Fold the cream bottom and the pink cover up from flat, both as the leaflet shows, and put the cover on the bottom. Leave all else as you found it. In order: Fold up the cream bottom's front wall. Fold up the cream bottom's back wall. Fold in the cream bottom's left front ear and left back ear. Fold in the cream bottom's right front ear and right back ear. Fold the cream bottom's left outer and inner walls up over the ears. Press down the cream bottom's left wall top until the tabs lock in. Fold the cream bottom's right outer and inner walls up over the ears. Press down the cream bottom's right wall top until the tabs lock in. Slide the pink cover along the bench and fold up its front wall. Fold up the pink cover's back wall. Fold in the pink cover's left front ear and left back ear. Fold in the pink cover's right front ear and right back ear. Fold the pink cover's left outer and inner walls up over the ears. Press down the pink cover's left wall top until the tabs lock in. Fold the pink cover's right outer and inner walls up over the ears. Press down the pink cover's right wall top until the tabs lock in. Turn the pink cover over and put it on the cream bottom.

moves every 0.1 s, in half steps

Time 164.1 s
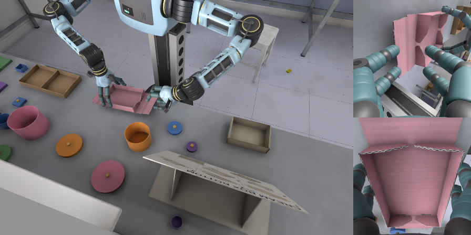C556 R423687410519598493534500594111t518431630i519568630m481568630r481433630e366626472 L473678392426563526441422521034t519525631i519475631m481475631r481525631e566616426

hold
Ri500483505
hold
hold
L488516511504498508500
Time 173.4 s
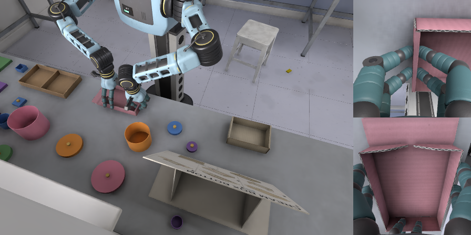C556 R425689409500600500534500594111t518430629i519569630m481569629r481430629e374623466 L456690397507598518405500532000t519512628i519496629m481496630r481512629e524609393

R501488504t500496497i500504498m500504498r500496498
R505462510500500500500m500503498r500497498
R515440524t500500499i500503497
R534446554t500500501i500503497m500502499
R553466583500498500500t500499500r500499499
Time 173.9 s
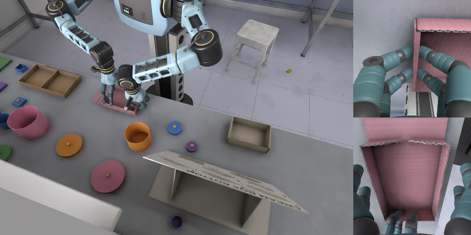C556 R427683412500600500534500594111t518427627i519573627m481573627r481427627e373621466 L456690396506598518405500532000t519512628i519496629m481496630r481512629e524609393

R565486604i500501499e490494505
R565494604500496500500e497498501
R547498576e500500500
R526500545e503502499
R510500520e503502499
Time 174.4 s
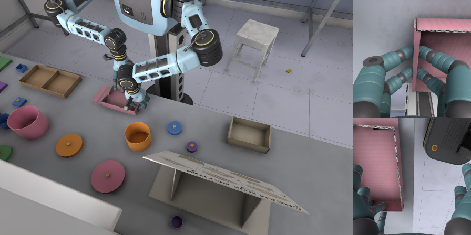C556 R437681427500600499532501595111t518426626i519574626m481574627r481426626e372620467 L456690397506598518405500532000t519512628i519496629m481496630r481512629e524609393

Re500500500
hold
hold
R523500500t500509505i500494504m500490504r500507504
R547502498t500513505i500490505m500487504r500510505
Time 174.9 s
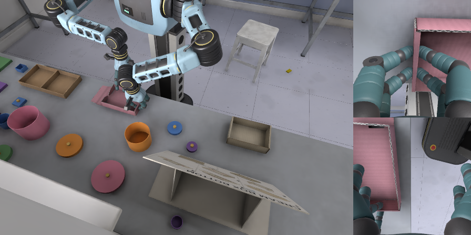C556 R439681428500600500532500595111t518430629i519572628m481570629r481429628e372620467 L456690397506598518405500532000t519512628i519496629m481496630r481512629e524609393

R569502497t500512504i500490505m500488504r500510505
R577502493t500511501i500490502m500489501r500509502 Lt500484492m500535470
R577502487500500500500t500512500i500486501m500486501r500514501
R573504479t500511500i500487500m500487500r500512500
R561506473t500511500i500488500m500488500r500511500
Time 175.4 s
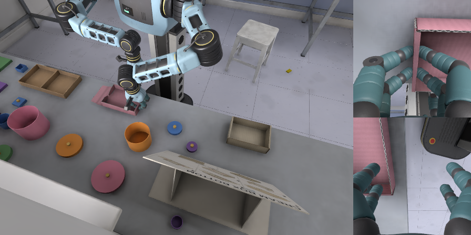C556 R452682426500600500532500595091t518448631i519555631m481552631r481445631e384621461 L456690396506598518405500532000t519512628i519496629m481496630r481512629e524609393

R545510469t500511500i500488500m500489500r500511500
R526512473t500504500i500489500m500495500r500511500
R511512481t500504500i500495500m500495500r500504500
Ri500496500r500504500
Ri500497500m500496500r500503500
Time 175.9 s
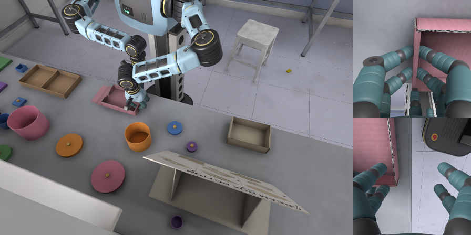C556 R457684421500600500532500595069t518458631i519543631m481542631r481456631e392622459 L456690396506598518405500532000t519512628i519496629m481496630r481512629e524609393

Rt500506500i500490500m500490500r500510500
Rt500502500i500497500m500497500r500503500
Rt500499500i500501500m500502500r500500499
Rt500498500r500497500
R499500502r500498500 Lt499485494i500531476m500534473r500469480
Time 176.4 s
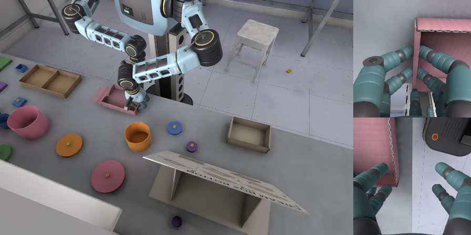C556 R457684420500600500532500595064t518459631i519540631m481540631r481459631e391622459 L456690396506598518405500532000t519512628i519497629m481496630r481512629e524609393

R499504502 L499502502t499487495i500529478m500532475r500471482
R499510502 L499506502i500528479m500531476r500472483
R499514502 L499508502t500488495i500527480m500530477r500473484
R499518502 L499512502t500488496i500526481m500530478r500474485
R499520502 L499514502t500489496m500529479
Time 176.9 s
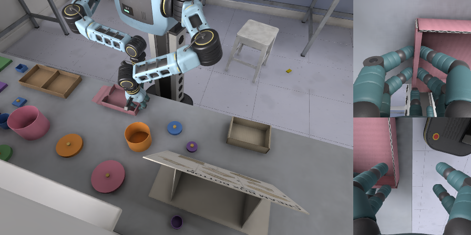C556 R457685420500600499532501595065t518459631i519541631m481541631r481459631e391622459 L456691396506598518405500532000t518513629i519497629m481496630r481512629e523610393

R499522502 L499514502i500525482
R499522502 L499516502i500524483m500528480r500474485
R500522500
Rr500502502 L499516502t500486493i500523484m500526482r500475486
hold
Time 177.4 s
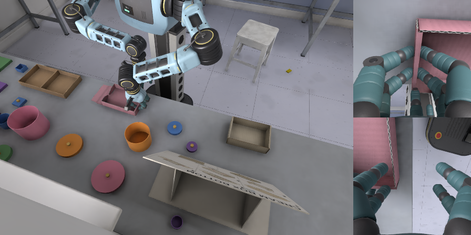C556 R458686421500600496533504594065t518459631i519541631m481541631r481458629e391622459 L456691396506598518405500532000t518514628i519497628m481496629r481512629e523610393

Rr500502503
R498518499
hold
Rr500503504
hold
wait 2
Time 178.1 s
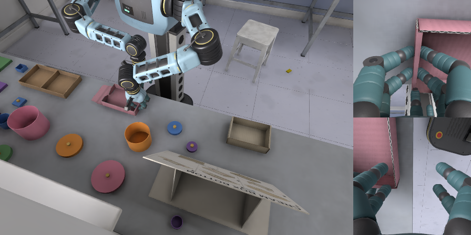C556 R458685421501600495532504594065t518459631i519541631m481541631r481458631e391622459 L456691396506598518405500532000t518514628i519497628m481496629r481512629e523610393

R497510501t500506500i500494500m500494500r500507501 L499508502t500489496i500517489m500520488r500481490
R495498502t500512500i500488500m500488500r500512500 L500502500t500496499i500506497m500507497r500493498
R485486505t500512500i500488500m500488500 L500498500t500501500i500499500m500499500r500501500
R470474513t500507500i500489500m500489500 L502490501t500503500i500497500m500497500r500503500
R436464526t500505500i500495500m500495500r500512500 L501462503t500504500i500495500m500495500r500504500
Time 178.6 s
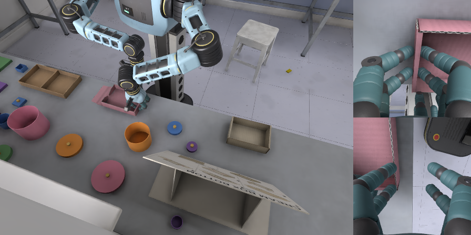C556 R455683421500600499532501595040t518472631i519528631m481528631r481468631e389622459 L456690396506598519405500532006t518517629i519495628m481494629r481516629e524610393

R402460537502498501500t500504500i500496500m500496500r500505500 L500434506498498499500t500519502i500472502m500473501r500518501
R378462539495488496500r500505500 L495436507496486499500t500531502i500461502m500462501r500530501
R370464532486474493500t500505498i500492498m500492498r500507498 L493458508497470497500t500538502i500456502m500456501r500538501e506482502
R382470515475456487500t500500499i500499500m500499500r500503500 L488482509495450496500t500537497i500458499m500458499r500537499e496486501
R398474500466442483500t500499500r500501500 L486494510493434495500t500535490i500459491m500459491r500540490
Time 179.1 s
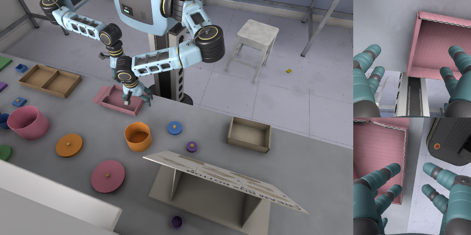C556 R433677426506599491518508598030t518476630i519523631m481523631r481476631e368618469 L455682397504598517401502516105t518564630i519443632m481442632r481558631e526606394

R414478491460432481500 L485498512491424495500t500524489i500470489m500471489
R422478485456430480500 L485500514489420494500t500512494
R425480484456428480500 L483500513489418494500t500503498
R426480482454428479500 L483500513489418494500
R426482482455428478500 L481500512489416494500
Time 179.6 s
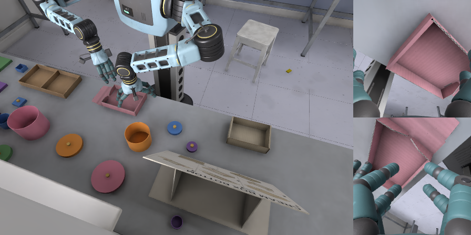C556 R420673423526593473480532593033t518475631i519525631m481525631r481475631e350620489 L452682398500599512405504468112t518581622i519419622m481420622r481581622e525605394

R426482482455428478500 L483500513489416494500
R426482480455428478500 L483500513489416496500
R426482480452430479500 L483500513489418496500e479492495
R429484479454434479500 L483500513489418496500e472490494
R436484482458440481500 L483504511491420497500e472488494
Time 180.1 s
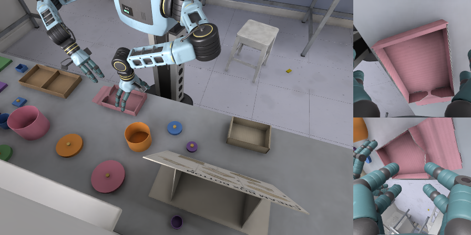C556 R407669419553578467450561562033t518475631i519525631m481525631r481475631e343624505 L448682400499600505437503423112t518581622i519419621m481419621r481581622e522604393

R456490486471456487500 L486518510492430497500
L489534507494444498500
L494542506496464499500
R499498502 L499540504
L501528504
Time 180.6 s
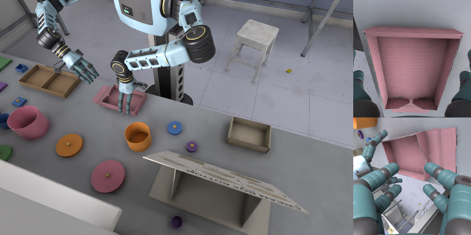C556 R401668417564570469443570543033t518475631i519525631m481525631r481475631e343627507 L446688402500600500468500405112t518581622i519419621m481419621r481581622e517605392

hold
L501506503
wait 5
R502500501 L502498501
hold
hold
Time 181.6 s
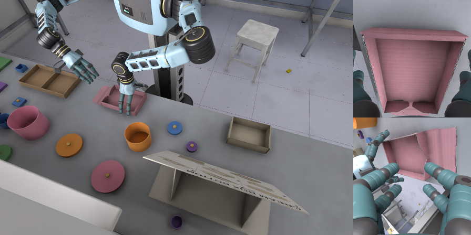C556 R402668417564571469443570543033t518475631i519525631m481525631r481475631e343627507 L446689402500600500468500405112t518581622i519419621m481419621r481581622e517606392

R501504503498498499500 L501502498500504500500t500488508i500512508m500512508r500488508
R499508504496496499500 L498504495500506500500
R496514505494492498500 Lt500488507i500512507m500511507r500487507
R492518504492490497500 L499500497i500510504m500510504r500494503
R492520506493490495500 L500498500t500499500i500499500m500499500r500495502
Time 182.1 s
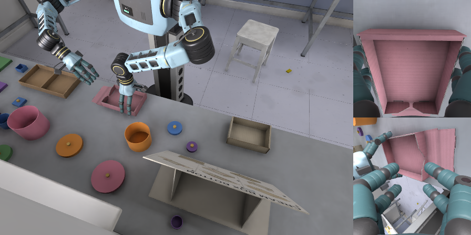C556 R401670417566569469442572538033t518475631i519525631m481525631r481475631e343629508 L446690401500600501466500406112t518569629i519430629m481430629r481569629e517606392

R492522506493490495500 Lt500496502i500504502m500504502
R492520506491490495500 Lt500491503i500510504m500510504r500489504
R492520506491488497500 Lt500488504i500519506m500519506r500483505
R492520506491488497500 L504496501502500507500t500488504i500519506m500519506
R492522506491488497500 L506494500505500515500
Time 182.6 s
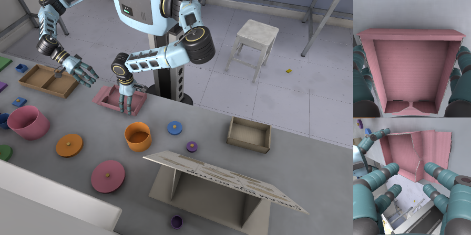C556 R399674418570565471442576530033t518475631i519525631m481525631r481475631e344632509 L446689401499600501466500406112t518567630i519430629m481430629r481567630e517606392

R494522506493488495500 L511490500508500524500
R494520506493488495500 L513488498511500529500
R494518504493490495500 L513488498510500531500
R494516504494492498500 L511490498509500529500
L507492498
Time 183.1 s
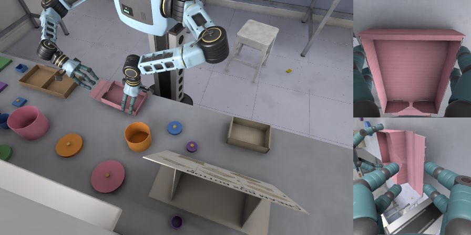C556 R398678419573562473442578523033t518475631i519525631m481525631r481475631e345635509 L448687400481598507466500406112t518567630i519430629m481430629r481567630e530608395

hold
R499502502498498499500
L502498501501500503500
hold
hold
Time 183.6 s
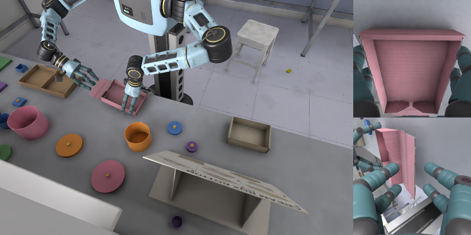C556 R397678419574562473442579521033t518475631i519525631m481525631r481475631e345635509 L448687400477597508465500406112t518567630i519430629m481430629r481567630e533609396

L501500503
R504498501
R514502496 L499502504
R526508492 L498502506
R541510487
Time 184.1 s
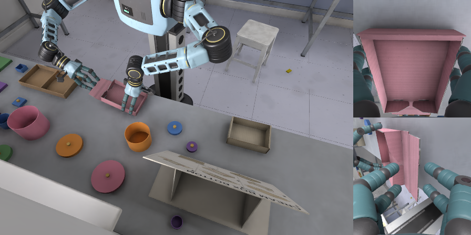C556 R400679418574562473442579521033t518475631i519525631m481525631r481475631e346636508 L448687400477597509466500406112t518567630i519430629m481430629r481567630e533609396

R550512484
R548508485
R543502488
R528494493498502499500 L501500503498500499500
R517490495 L499502502497500497500
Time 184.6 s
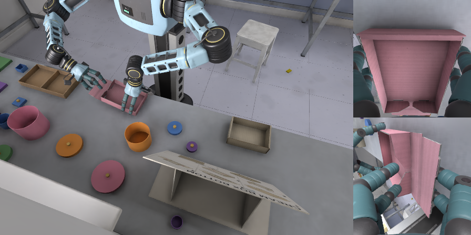C556 R407680415574562473442579521034t518475631i519525631m481525631r481475631e348637504 L448687400478597509466500406112t518567630i519430629m481430629r481567630e532609396

R509490499501500504500 L497502503496500492500
R509494499504500512500 L494504504495500490500
R511496498507500517500 L494506504495500485500
R514500496507500522500 L494508504493500483500
R517502495508500524500i500498499e502468465 L494508504492500480500
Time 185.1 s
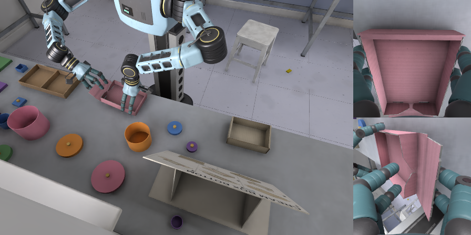C556 R409679415568568475436573524036t518475631i519527632m481527632r481475631e348635502 L447688401486599506465501406112t518567630i519431629m481430629r481567630e528608394

R519504494510500527500m500497499e505468462 L492510504490500480500
R524506494510500527500i500497499 L492510504490500480500
R529506491508500524500 L494510504492500480500
R531502492508500520500i500497499m500497499 L494508504493500485500
R533498491505500515500 L497508503496500488500
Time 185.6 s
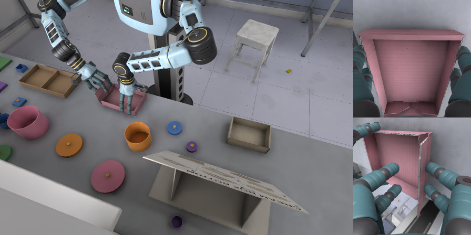C556 R414681413557580479425560528035t518475631i519526631m481526631r481475631e349630494 L446689401498600501465500406112t518567630i519431629m481431629r481567630e519607392

R533496491503500510500
R531494492i500497500 L499504502497500497500
R524496494
R512496496m500498500
R492496506m500497500
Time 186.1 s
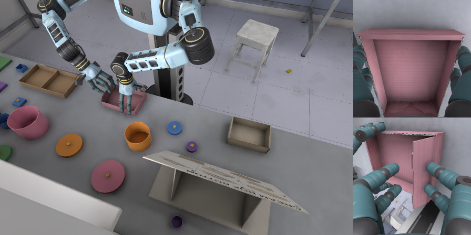C556 R418680412554582480423557528035t518475631i519527631m481526631r481475631e351628489 L446689401500600500465500406112t518567630i519431629m481431629r481567630e516607392

R470496513m500496500
R445496523
R429498528i500497500m500497500
R441498523i500501500m500499500
R463498514m500501500
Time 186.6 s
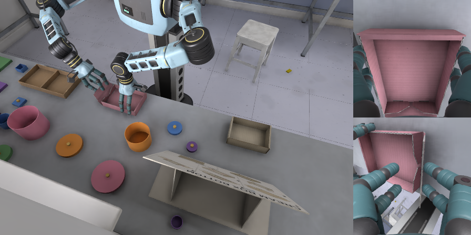C556 R408680415554582480423558528033t518475631i519524631m481523631r481475631e348628496 L446689401500600500466500406112t518567630i519431629m481431629r481567630e516607392

Rm500502500
L502502501
hold
hold
hold
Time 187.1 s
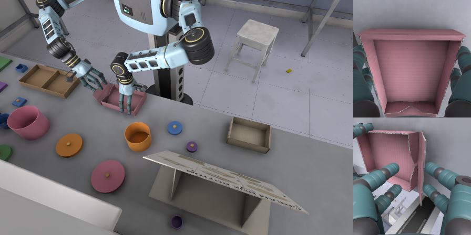C556 R407680416554582480423558528034t518475631i519525631m481525631r481475631e347628497 L446689401500600500465500406112t518567630i519431629m481431629r481567630e516607392

hold
R485498507t500505500i500495500m500495500r500505500
R467496516
R444494525t500505500i500495500m500495500r500505500
R432498529t500501500i500499500m500499500r500502500
R437518527t500507498i500490497m500490497r500511497
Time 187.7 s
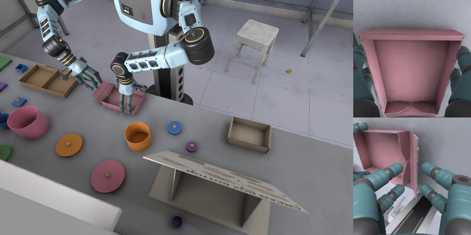C556 R400679418554582480423558528024t518480631i519520631m481520631r481480631e345627502 L446689401500600500465500406112t518567630i519431629m481431629r481567630e516607392

R452542521t500501500i500499500m500499500r500501500
R469556515t500507498i500489496m500489496r500511496
R487558508t500499501i500501501m500501501r500499501
R497542503i500502501m500503501r500497501
R507522498i500505502m500505502r500494502
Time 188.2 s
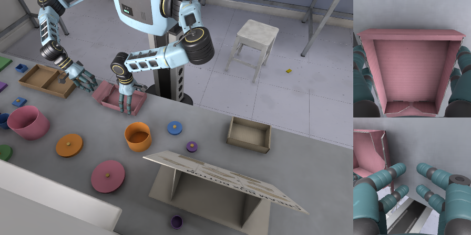C556 R394688421554582480424558528015t518484631i519515630m481515630r481486630e345631505 L446689401500600500465500406112t518567630i519431629m481431629r481567630e516607392

R522502493
R536486489
R545478486
R548476485
R550480484e510490467
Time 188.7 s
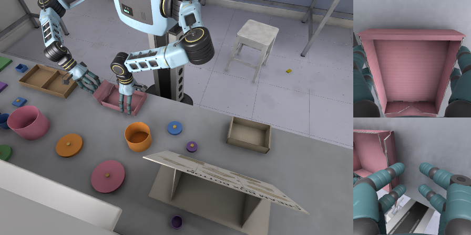C556 R399687419554582480423558528019t518483631i519518631m481518631r481482631e346631502 L446689401500600500465500406112t518567630i519431629m481431629r481567630e516607392

R550486484
R548494483
R543498486
R538502488
R531504490t500499500
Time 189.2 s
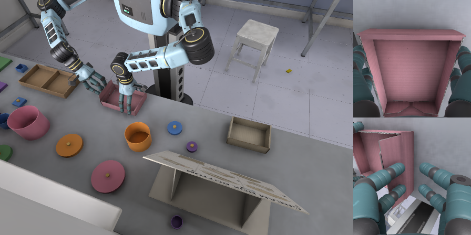C556 R408685416554582480423558528019t518483631i519518631m481518631r481482631e348630496 L446689401500600500465500406112t518567630i519431629m481431629r481567630e516607392

R526506492
R524510494501500503500
R524514494504500512500r500498501
R524514494510500525500t500497501 Li500519505m500519505r500486504
R525512494517500547500r500497501
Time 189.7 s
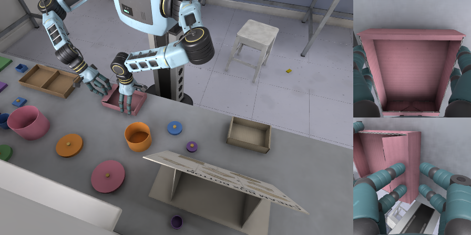C556 R412687414551584482421554529019t518482631i519518631m481518631r481484630e350630492 L446689401500600500466500406112t518567630i519431629m481431629r481567630e516607392

R524510494523500566500
R520510492526500577500t500500501r500497501
R515510495524500575500
R508508496518502557500t500501500
hold
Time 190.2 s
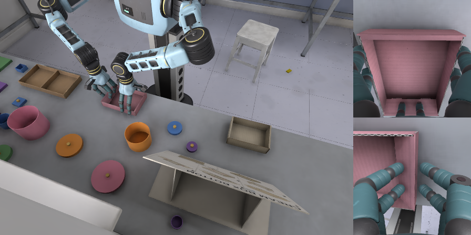C556 R415689413511599497407512534020t518481632i519518631m481518631r481481631e362621474 L446689401500600500466500406112t518567630i519431629m481431629r481567630e516607392

hold
Rr500501500
hold
hold
hold
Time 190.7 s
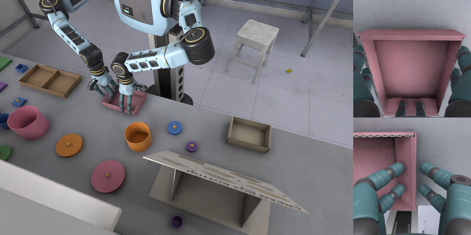C556 R415689413504600498406504535020t518482631i519518631m481518631r481481631e365620472 L446689401500600500466500406112t518567630i519431629m481431629r481567630e516607392

R496502499509500499500i500496500m500496500
R495502496518500498500
R493502495523498495500i500495500m500496500
R492504493523498495500i500495500m500496500
R493504495520500497500i500496500m500496500
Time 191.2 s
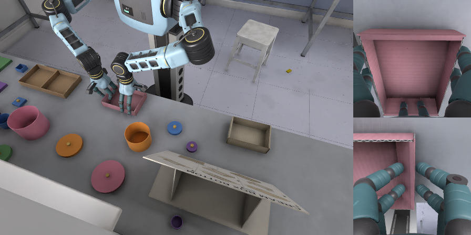C556 R414690412505599509406502535015t518481631i519512631m481513631r481481631e368620469 L446689401500600500466500406112t518567630i519431629m481431629r481567630e516607392

R493504495518500498500i500495500m500496500
R496504499513500498500i500495500m500496500
R496504499511500498500i500495500m500496500
Ri500501500m500496500
Rt500506498i500493497m500494497r500508497
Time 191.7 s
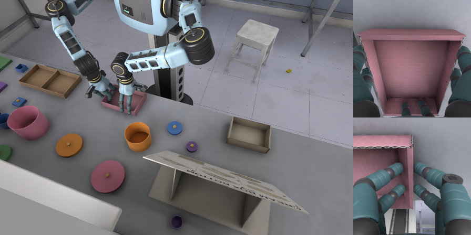C556 R414690412507598518406500535012t518481631i519509631m481508631r481481631e372621467 L446689401500600500466500406112t518567630i519431629m481431629r481567630e516607392

Rt500516493i500478487m500480488r500524489
Rt500525487i500466476m500468477r500535479
Rt500528486i500463472m500464473r500536477
Rt501525487i500464472m500465473r500534479
Rt501521489i500465472
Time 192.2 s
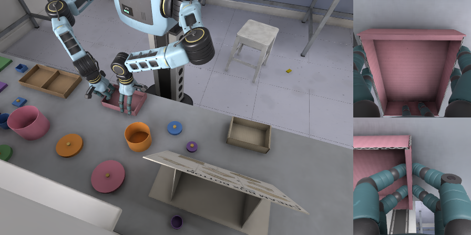C556 R413691412507598518406500535000t519489628i519505629m481505629r481489628e372622467 L446689401500600500466500406112t518567630i519431629m481431629r481567630e516607392

hold
Rt500519490m500466473
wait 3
L499500502t500492503i500514505m500513505r500489504
L499498502t500497501i500505502m500504502r500496501
Lt500501499i500499499m500499500r500501500
L499490504t500503498i500497498m500497499r500503499
L500466511t500505497i500495497m500496498r500505498
L500442523t500506496i500492495m500493495r500508495e505470504
L503444558t500504498i500495497m500496497r500505497
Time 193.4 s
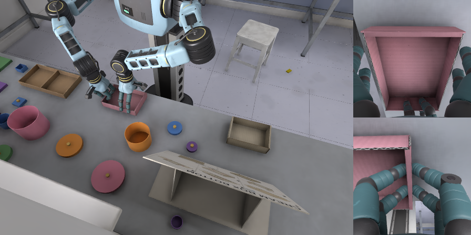C556 R414691411507598518406500535000t518489628i519504629m481505629r481489629e372622467 L446686402500600500466500406112t519573627i519426626m481426627r481573627e517605392

L504464595i500500501m500499499r500502498
L505484623m500501501r500499500
L507494630t500499500
L505498599
L504498561
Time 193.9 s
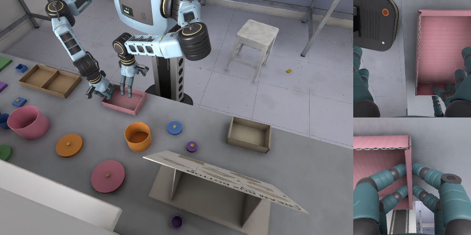C556 R414691412507598518406500535000t518489628i519504629m481505629r481489629e372622467 L447681420500600499466499406112t519574626i519425626m481425626r481574626e512602392

hold
hold
L501500504
Rt500518491i500466472m500466472
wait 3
L499500504
hold
